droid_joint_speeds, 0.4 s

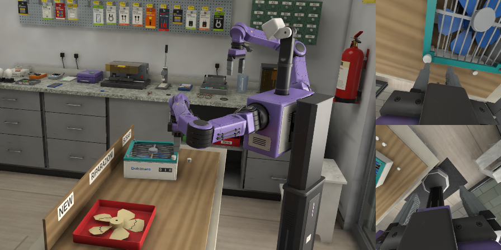R joints 154 34 65 94 96 128 -171, 407 -119 451, 0 0 -100, 0 -100 0, 94. L joints 76 93 110 133 -48 -116 119, 369 361 157, 0 0 -100, 65 -76 0, 38. Torso joints 721. Base. Camera -708 1564 787, 62 -73 -31, -75 -66 5

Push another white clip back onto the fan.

[0.00, 0.00, 0.00, 0.00, 0.00, 0.00, 0.00, 0.00, -0.04, -0.83, -0.01, -0.17, -0.07, -0.21, 0.73, 0.59, 0.000, 0.000, 0.000, 0.000]
